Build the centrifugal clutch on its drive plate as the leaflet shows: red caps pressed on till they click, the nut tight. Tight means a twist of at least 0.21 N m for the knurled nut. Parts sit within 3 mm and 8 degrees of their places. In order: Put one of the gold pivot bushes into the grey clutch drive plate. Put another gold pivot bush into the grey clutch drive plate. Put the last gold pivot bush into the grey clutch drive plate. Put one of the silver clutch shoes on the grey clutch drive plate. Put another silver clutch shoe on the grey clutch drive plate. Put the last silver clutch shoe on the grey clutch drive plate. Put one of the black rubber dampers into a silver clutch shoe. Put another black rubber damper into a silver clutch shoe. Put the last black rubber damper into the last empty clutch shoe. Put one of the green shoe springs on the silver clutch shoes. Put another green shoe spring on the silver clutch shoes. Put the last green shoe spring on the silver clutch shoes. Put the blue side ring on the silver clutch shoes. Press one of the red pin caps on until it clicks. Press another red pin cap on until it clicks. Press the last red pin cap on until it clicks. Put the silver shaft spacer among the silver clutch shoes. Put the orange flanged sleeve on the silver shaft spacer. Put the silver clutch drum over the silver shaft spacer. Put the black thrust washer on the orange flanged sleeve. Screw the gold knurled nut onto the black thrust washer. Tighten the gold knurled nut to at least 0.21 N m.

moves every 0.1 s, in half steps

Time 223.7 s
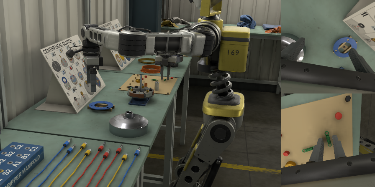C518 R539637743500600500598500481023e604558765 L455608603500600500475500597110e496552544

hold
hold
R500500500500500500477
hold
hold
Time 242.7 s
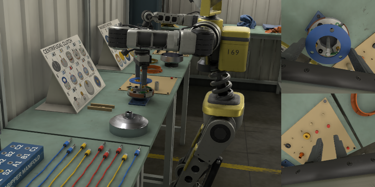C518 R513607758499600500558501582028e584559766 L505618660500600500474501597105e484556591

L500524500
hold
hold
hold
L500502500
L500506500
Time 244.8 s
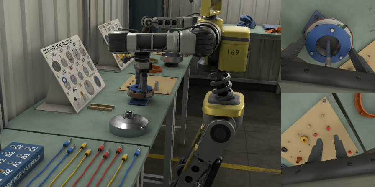C518 R513617758500600500558501582028e585560766 L505624660500600500475500597110e484559592

R500582500 L499458492
R500576500 L498436477500498500500
R500558500 L494430454
R500540500 L491434433500498500460
R498520499 L488448417500498500460
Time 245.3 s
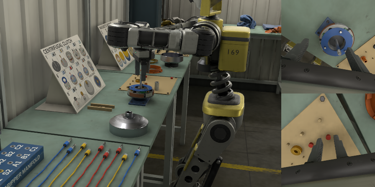C518 R513633758500600500557501582028e584565766 L504608649500600501474499597077e484551581

L488460407500498500460
R500500500 L488472402498500499476e523482397
L486478400
L486486400497498500500
L486490400
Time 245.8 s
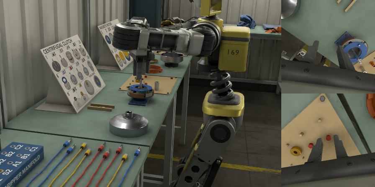C518 R513634758499600500557501582028e583565766 L501602622500600500473500596046e491548554

L488494399
L486498398500498500500
L486502398
L486504400
L486508400
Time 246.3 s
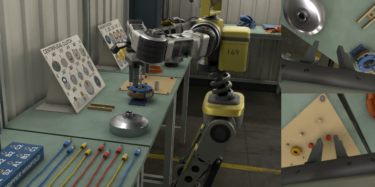C518 R513633758499600500557501582028e583565766 L497602596500600501472499596046e511552527

L486512400498498499500
L488516405
L489518413
L492520434499498502500
L495520456
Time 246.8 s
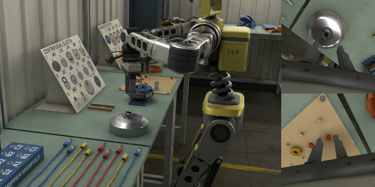C518 R513633758499600500558501582028e583565766 L495606574500600501470499596046e534556514

R500500500 L497512479
hold
hold
hold
hold
R501512498
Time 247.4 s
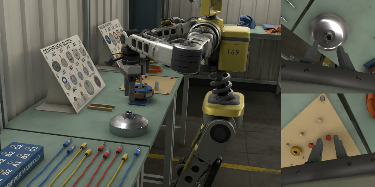C518 R513634758499600500558501582028e583565766 L494607572499600500470500595046e537556513

R504524498
R503524500
R500516500
hold
hold
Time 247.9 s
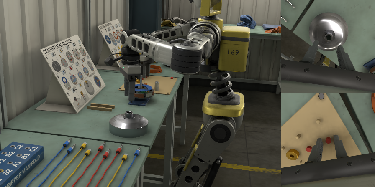C518 R513638758499600500557501582028e583566766 L494607572499600500470500595046e537556513

R502500501500502500472
hold
R500500500
hold
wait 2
R500488500
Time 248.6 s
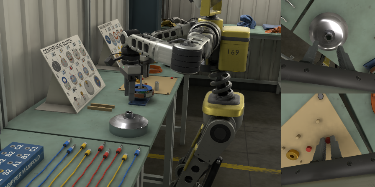C518 R513638758500600500558501581012e583566766 L494607572499600500470500595046e537556514

R499474494
R494466469
R487466437
R485470412
R482474402e455500494
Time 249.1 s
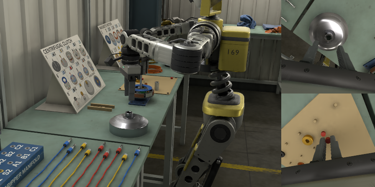C518 R511629744499600500558500581012e580565765 L494607572499600500470500595046e537556514

R482476397
R480478395
R483482395
R482482397
R480484395
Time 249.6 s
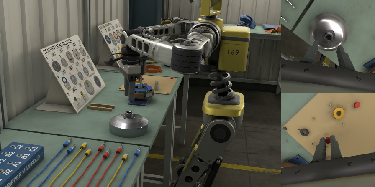C518 R506624716499600500558500581012e565567762 L494607572499600500470500595046e537556514

R480484395
R482486394e416506457
R482486394e416498451
R482488397e419502444
R480488395
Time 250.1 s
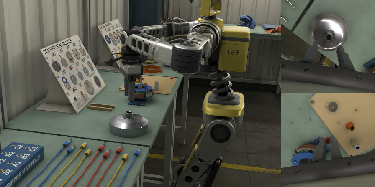C518 R501620688500600500558500581012e543569750 L494607572499600500470500595046e537556514

R482490394
R480490395
R482494399
R484498406
R488504427
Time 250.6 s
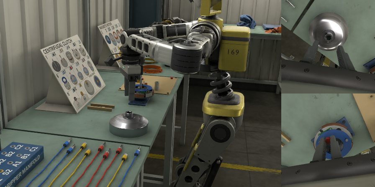C518 R496619661500600500558500581012e525570729 L494607572499600500470500595046e537556514

R490508450
R495508475
hold
hold
hold
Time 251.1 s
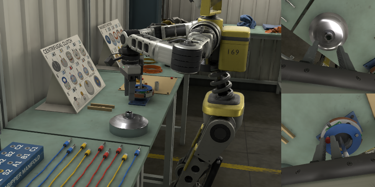C518 R496620657499600500558501581012e522571724 L494607572499600500470500595046e537556514

R500504500
R500508500
R500510500
R500508500
R500508500
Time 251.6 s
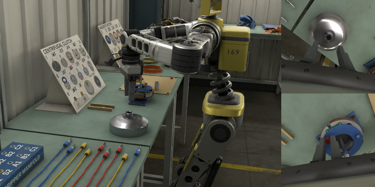C518 R496622657500600500558501581012e522571724 L494607572499600500470500595046e537556513

R500508500
R500510500
R500512500
R500512500
R500516500
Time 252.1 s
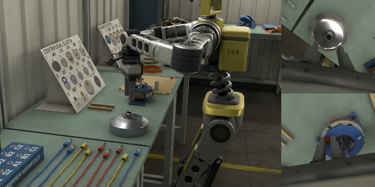C518 R495623657499600500558501581012e523572724 L495607572499600500470500595046e537556513

hold
hold
R502508501
R502504501
R502500501
R500498500 L500500500
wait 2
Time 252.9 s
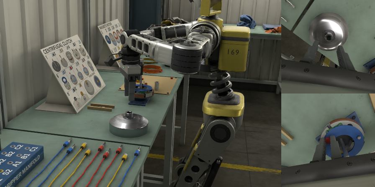C518 R495623657500600500558501581012e523572724 L494607572499600500470500595046e537556513

R500498500500500500510
R500498500500500500508
R502486501
R501474506
R504474532
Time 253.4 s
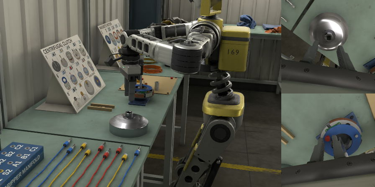C518 R496619658499600499558501581020e523571724 L494607572499600500470500595046e537556513

R510484566501498498508
R513494591
R514504600500500500500
R515510604
R515512604
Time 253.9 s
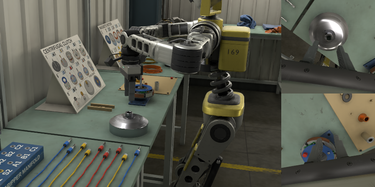C518 R499619683499600500558501582028e535569742 L494607572499600500470500595046e537556513

R515512604
R515514604
R515516604
R514516602
R514518602
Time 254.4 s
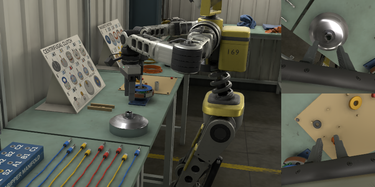C518 R503623710500600500558501582028e555568757 L494607572499600500470500595046e537556513

R514520602
R515522604
R514522602
R513524597
R511526590
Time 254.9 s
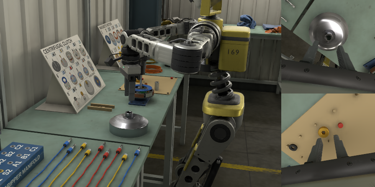C518 R506629737500600500558501582028e572567764 L494607572499600500470500595046e537556513

R509526567
R507524545
R503514521
hold
hold
R501512498
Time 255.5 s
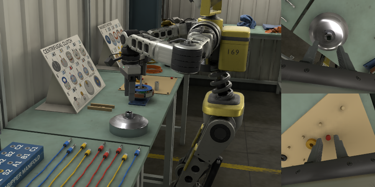C518 R508633745500600500558500582028e576567765 L494607572499600500470500595046e537556513

R503524497
R501524498
R500516500
hold
hold
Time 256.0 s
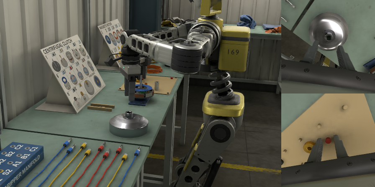C518 R508638745500600500558500582028e576568764 L494607572499600500470500595046e537556513

R500500500500500500471
hold
hold
hold
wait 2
R500486500
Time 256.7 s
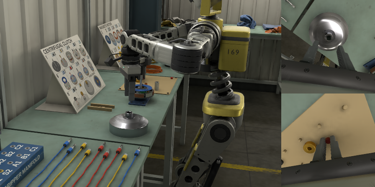C518 R508638745500600500558500582012e576568764 L494607572499600500470500595046e537556513

R501474496
R500464472
R499462442
R498464418
R500470406e460494492
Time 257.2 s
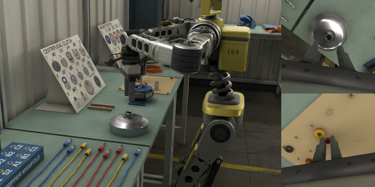C518 R508629734499600500558500582012e573567764 L494607572499600500470500595046e537556513

R501474402e452498489
R499476401
R498478399
R498478399
R499480398
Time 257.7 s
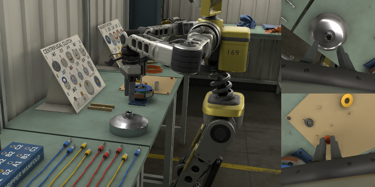C518 R508623708500600500558500582012e558568759 L494607572499600500470500595046e537556513

R501482399
R501484399
R498486399
R498490402
R499496411
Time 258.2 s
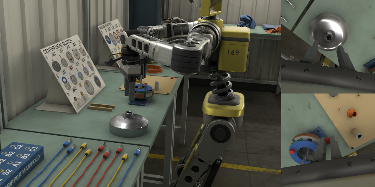C518 R508619681500600500558500582012e538570746 L494607572499600500470500595046e537556513

R501504430
R500508453
R501508477
hold
hold
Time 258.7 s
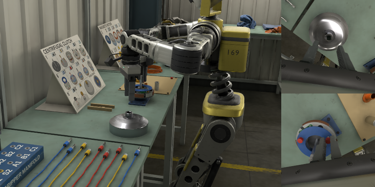C518 R508620670500600500558500582012e531572738 L494607572499600500470500595046e537556513

hold
R500504500
R500508500
R499510502
R499508502
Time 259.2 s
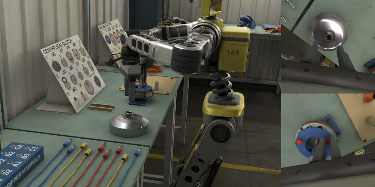C518 R508622670500600500558500582012e532572738 L494607572499600500470500595046e537556513

R500508500
R500508500
R500510500
R500512500
R500512500
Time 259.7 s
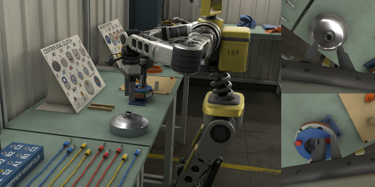C518 R508623670499600500558500582012e532573738 L495607572499600500470500595046e537556513

R500514500
R500514500
hold
hold
R500508500
R500504500
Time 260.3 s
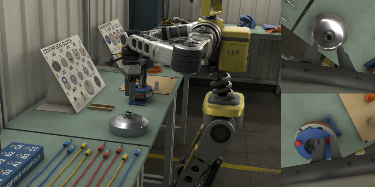C518 R508623670499600500558500582012e532573738 L495608572499600500470500595046e537556513

R500500500
R500498500
hold
hold
R500498500500500500510
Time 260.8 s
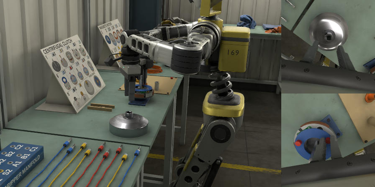C518 R508623670500600500558500582012e532573738 L494607572499600500470500595046e537556513

R500498500500500500508
R500486500
R503474505
R516474531
R531484562500500500508
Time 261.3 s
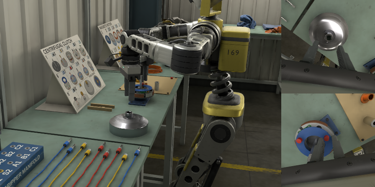C518 R509619672500600500558500582020e533571740 L494608572499600500470500595046e537556513

R543496585
R547504594
R549508598
R549512598
R550514596
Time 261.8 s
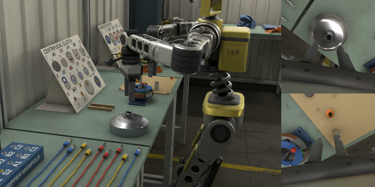C518 R521620697500600500558501582028e558569759 L494607572499600500470500595046e537556513

R549514598
R549514598
R549516598
R550518596
R550520596
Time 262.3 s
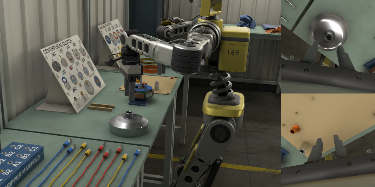C518 R534624723500600500558500582028e592562766 L494607572499600500470500595046e537556513

R547520596
R547522596
R546524592
R543526585
R534526565
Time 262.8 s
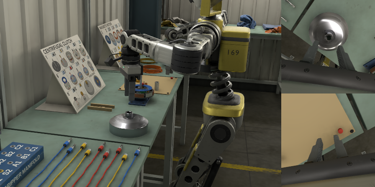C518 R546630748500600500558500582028e614553762 L494607572499600500470500595046e537556513

R522524542e519496493
R509516520e510504498
R502504507
hold
hold
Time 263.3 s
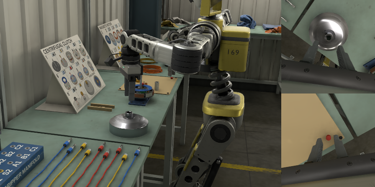C518 R549633754500600500558500582028e617552761 L494607572499600500470500595046e537556513

R501514498
R504524498
R503524500
R500514500
R498508499
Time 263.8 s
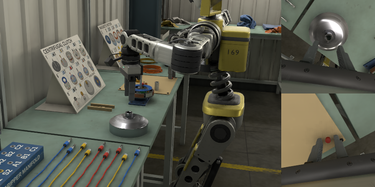C518 R550638753500600500558500582028e615553761 L494607572499600500470500595046e537556513

hold
hold
R500498500500500500472
hold
hold
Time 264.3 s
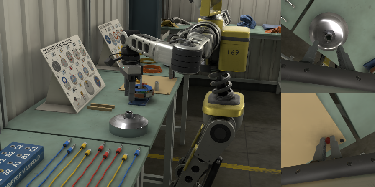C518 R550638753500600500558500582012e615553761 L494607572499600500470500595046e537556513

hold
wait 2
R502488501
R499476494
R490468471
R479468444
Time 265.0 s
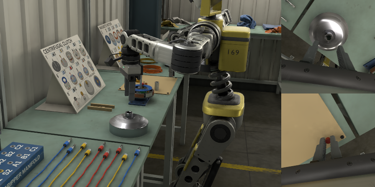C518 R549634751500600500558500582012e616553761 L494607572499600500470500595046e537556513

R470472423
R466476412
R466478407
R466480407
R466482407
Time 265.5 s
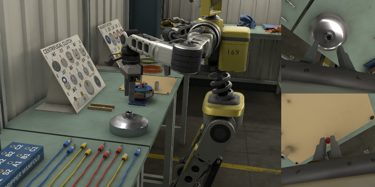C518 R541627728500600500558500582012e601559765 L494607572499600500470500595046e537556513

R464484405
R464484405e388532501
R464486405e380528489
R466486407e375526475
R466486407e378522466
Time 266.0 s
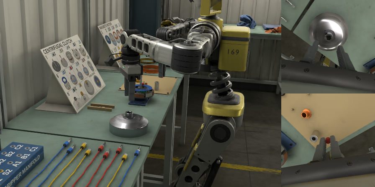C518 R531623703500600500558500582012e570567763 L494607572499600500470500595046e537556513

R464488405
R464488405
R465488404
R465490404
R464492405
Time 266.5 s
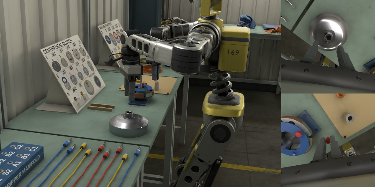C518 R522620677500600500558500582012e540572747 L494607572499600500470500595046e537556513

R466492407
R468496411
R469500415
R476504436
R483508458
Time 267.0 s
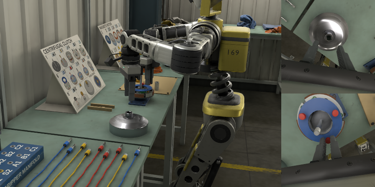C518 R514619655500600501558499582012e524573726 L494608572499600500470500595046e537556513

R491506480
R498502493
hold
hold
R500504500
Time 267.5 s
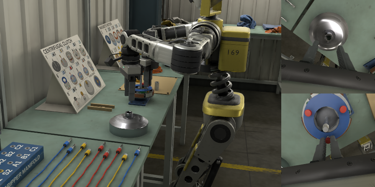C518 R513620652500600500558500582012e523573723 L494607572499600500470500595046e537556513

R500508500
R500510500
R500510500
R500510500
R500508500
